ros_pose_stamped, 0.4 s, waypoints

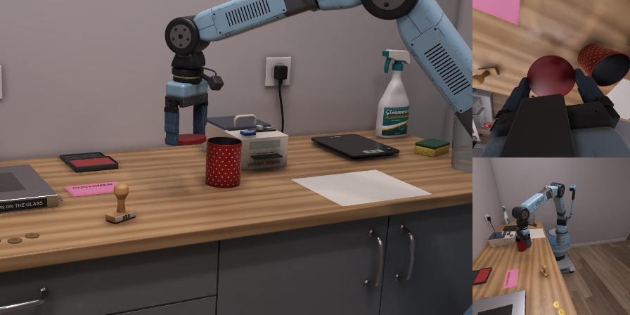R 704 -492 136, 0 0 -100, -87 -50 0, 92. Camera 1418 1057 548, -46 -85 -26, -88 47 4
pose: {position: {x: 0.7036, y: -0.4920, z: 0.1358}, orientation: {x: -0.865, y: 0.502, z: 0.001, w: 0.000}}
gripper: {position: 0.0915}

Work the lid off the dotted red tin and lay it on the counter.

pose: {position: {x: 0.7255, y: -0.4826, z: 0.0518}, orientation: {x: -0.865, y: 0.502, z: 0.000, w: 0.001}}
gripper: {position: 0.0816}
